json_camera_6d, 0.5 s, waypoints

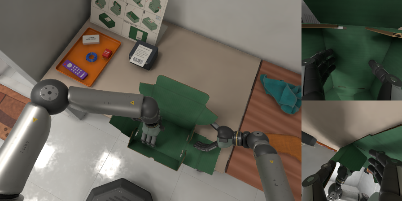R 217 148 894, -85 -4 53, 2 99 11, 86, tips 0 -53 145, 23 51 147, 0 51 147, -23 51 147. L 18 150 930, 9 44 89, 43 -83 36, 85, tips 0 53 144, 23 -53 145, 0 -50 147, -23 -50 147. Base. Camera 942, 2 -36 -93
{"right": {"position": [0.217, 0.148, 0.894], "rotation": [0.530, -0.100, 0.842, 0.017, 0.994, 0.108], "gripper": 0.086, "thumb": [0.000, -0.053, 0.145], "index": [0.023, 0.051, 0.147], "middle": [0.000, 0.051, 0.147], "ring": [-0.023, 0.051, 0.147]}, "left": {"position": [0.018, 0.150, 0.930], "rotation": [-0.897, -0.352, 0.267, 0.432, -0.825, 0.364], "gripper": 0.085, "thumb": [0.000, 0.053, 0.144], "index": [0.023, -0.053, 0.145], "middle": [0.000, -0.050, 0.147], "ring": [-0.023, -0.050, 0.147]}, "base": [0.000, 0.000, 0.000]}

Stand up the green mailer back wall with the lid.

{"right": {"position": [0.217, 0.156, 0.894], "rotation": [0.553, -0.347, 0.757, -0.004, 0.908, 0.419], "gripper": 0.083, "thumb": [0.000, -0.049, 0.146], "index": [0.023, 0.050, 0.147], "middle": [0.000, 0.051, 0.147], "ring": [-0.023, 0.050, 0.147]}, "left": {"position": [0.016, 0.157, 0.943], "rotation": [-0.899, -0.342, 0.274, 0.428, -0.820, 0.379], "gripper": 0.083, "thumb": [0.000, 0.051, 0.145], "index": [0.023, -0.050, 0.147], "middle": [0.000, -0.050, 0.147], "ring": [-0.023, -0.050, 0.147]}, "base": [0.000, 0.000, 0.000]}
